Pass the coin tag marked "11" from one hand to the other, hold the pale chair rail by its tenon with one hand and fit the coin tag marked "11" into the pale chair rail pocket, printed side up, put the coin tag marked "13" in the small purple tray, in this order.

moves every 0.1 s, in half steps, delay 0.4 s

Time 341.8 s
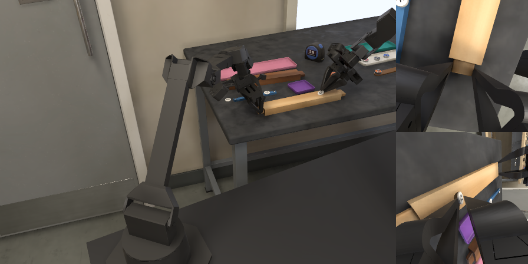C534 R592648517427566483435425488009 L540654501528596509527501404031

R512488507
R514484511503500502500
R510480510
R507480508
L506488499503502500500
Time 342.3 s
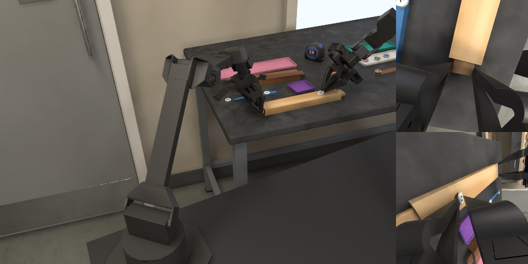C534 R592648517427566482436425487009 L540654501528596509527501404031

R502478507
hold
hold
hold
hold
hold
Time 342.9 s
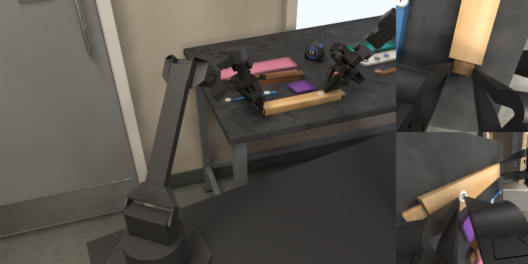C534 R594648517427566482435425487009 L540654501528596509527501404031

R488470506505502506500
R479466504
R472470501504502505500
R470480497502500504500
R475492496
R485504496
R490512500502498501500
R491512498
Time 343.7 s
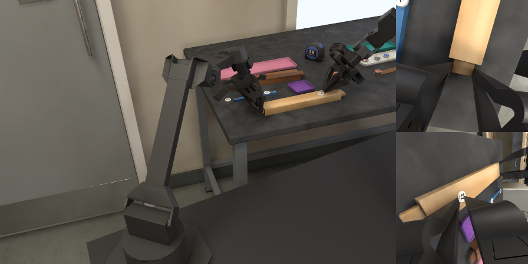C534 R593648517427566482435425488009 L540654501528596509527501404031

R490510500502498501500
R488504503503498502500
R491488505
R495470509504500501500
R503454510
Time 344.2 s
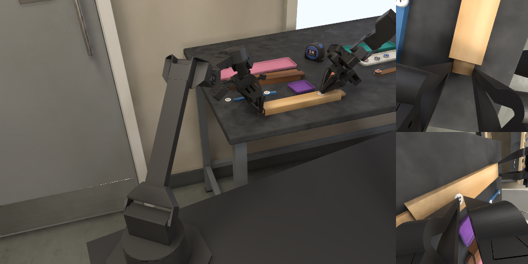C534 R591648517426565483436424488008 L540654501528596509527501404031

R509440512
R507438513
hold
hold
hold
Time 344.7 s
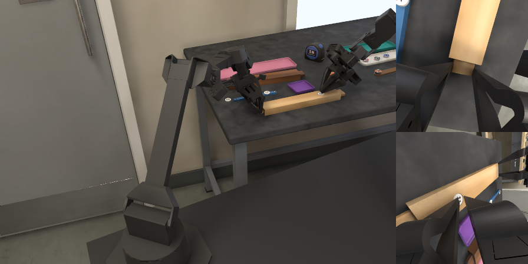C534 R591648517427566482435425488009 L540654501528596509528501404031

hold
hold
hold
L504470508505500496500
hold
hold
R493470512
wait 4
R493470512507502508511 L504470508507500498511
hold
hold
hold
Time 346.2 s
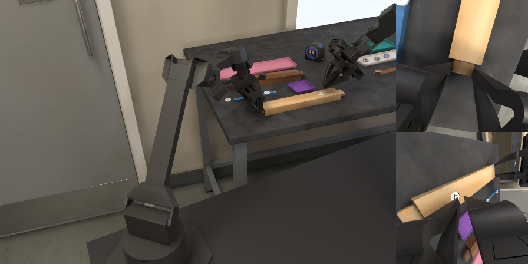C534 R592644517427566482435425487009 L540654501528596509528501404031

R493468510 L504462508
R489450501505500504500 L498428509508500496500
R480430497504496505500 L489392517512496491500
R457414497501490511500 L470370542518486483500
R433408499500482520500 L448368571522476471500
R415410505498476529500 L425408594520468467500
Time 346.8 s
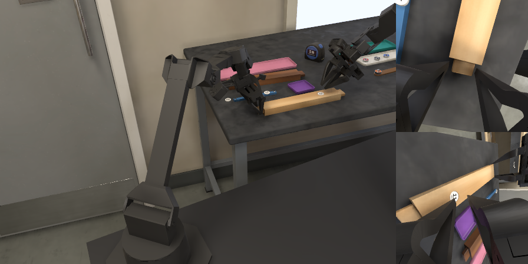C534 R592644517427566482435425487020 L540654501528596509527501404042

R403420511496472532500 L413448607518464466500
R398430515495468536500 L410474610516468469500
R399432516495468536500 L417498601514476475500
R412440513496472532500 L433506580511486483500
R430448509498478526500 L451500561
